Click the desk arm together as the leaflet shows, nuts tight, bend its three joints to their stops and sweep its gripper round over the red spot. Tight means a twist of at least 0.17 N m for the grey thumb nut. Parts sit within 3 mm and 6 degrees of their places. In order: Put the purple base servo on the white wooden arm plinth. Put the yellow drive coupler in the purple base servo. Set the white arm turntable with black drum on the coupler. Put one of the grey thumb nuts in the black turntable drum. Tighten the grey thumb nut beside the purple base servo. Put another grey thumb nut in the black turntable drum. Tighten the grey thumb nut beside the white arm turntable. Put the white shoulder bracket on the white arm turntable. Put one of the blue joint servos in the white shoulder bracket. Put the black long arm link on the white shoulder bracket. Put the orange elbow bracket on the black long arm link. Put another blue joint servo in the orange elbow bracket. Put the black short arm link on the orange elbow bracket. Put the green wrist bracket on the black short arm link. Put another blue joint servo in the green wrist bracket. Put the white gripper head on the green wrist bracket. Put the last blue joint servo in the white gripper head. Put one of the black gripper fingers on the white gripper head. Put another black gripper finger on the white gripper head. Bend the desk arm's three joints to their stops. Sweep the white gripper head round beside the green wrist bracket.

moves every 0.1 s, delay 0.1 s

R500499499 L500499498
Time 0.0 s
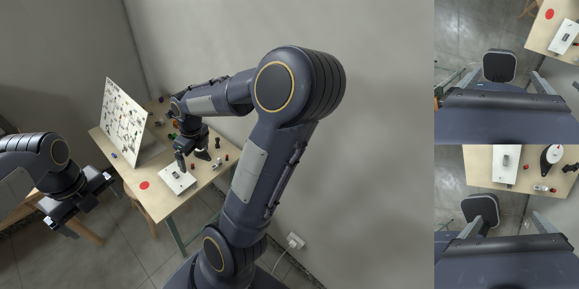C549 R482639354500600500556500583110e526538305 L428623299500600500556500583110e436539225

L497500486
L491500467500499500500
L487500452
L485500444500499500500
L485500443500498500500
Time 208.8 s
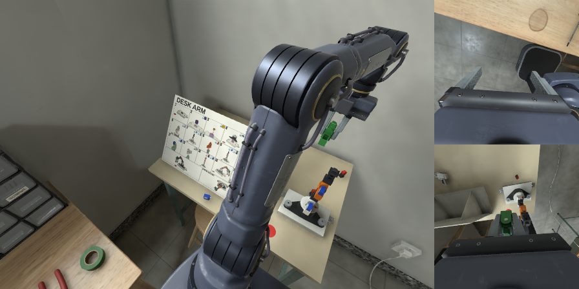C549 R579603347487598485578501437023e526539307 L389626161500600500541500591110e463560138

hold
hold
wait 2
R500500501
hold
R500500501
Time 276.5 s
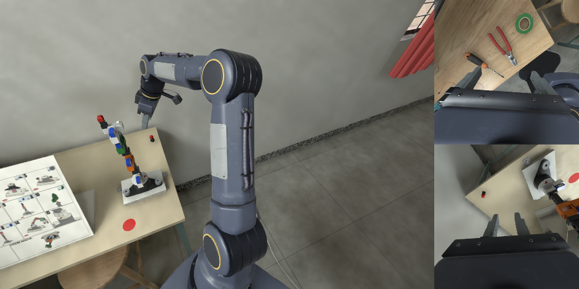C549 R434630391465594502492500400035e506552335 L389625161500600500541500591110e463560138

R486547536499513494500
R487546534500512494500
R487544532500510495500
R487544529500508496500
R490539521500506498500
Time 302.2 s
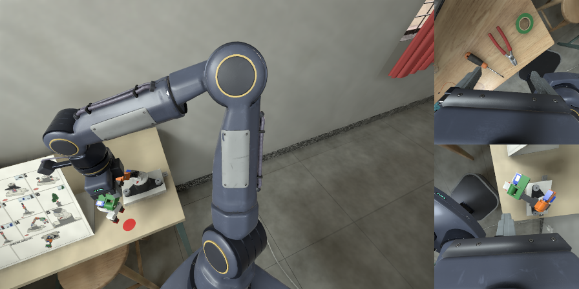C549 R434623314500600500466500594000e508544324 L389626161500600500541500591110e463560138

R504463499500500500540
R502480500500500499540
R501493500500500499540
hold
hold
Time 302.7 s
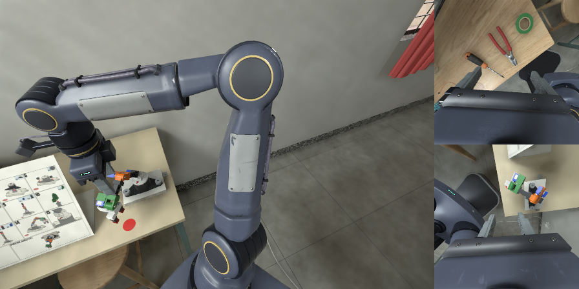C549 R435610314500600500466500594057e512542319 L389626161500600500541500591110e463560138

hold
hold
hold
hold
hold
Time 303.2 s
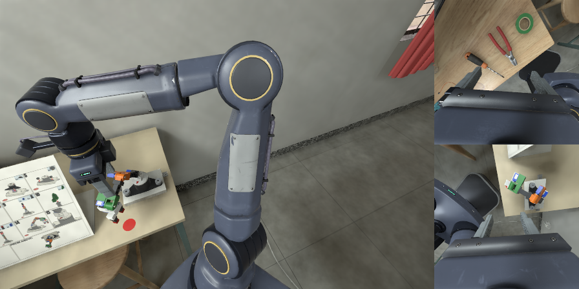C549 R435610314500600500466500594061e512542319 L389626161500600500541500591110e463560138

hold
hold
hold
hold
hold
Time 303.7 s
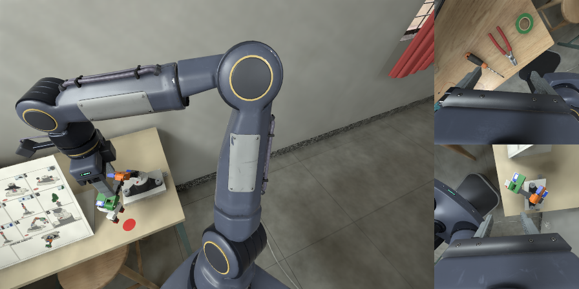C549 R435610314500600500466500594061e512542319 L389626161500600500541500591110e463560138

done
